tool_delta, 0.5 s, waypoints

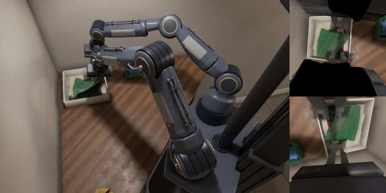R -235 753 800, -24 97 4, -95 -22 -24, 15. L -206 754 698, -27 92 28, 95 20 24, 15. Base. Camera 889, 3 78 62, 100 -4 0

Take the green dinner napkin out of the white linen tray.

R515457506440512519513 L501501500 B500500500
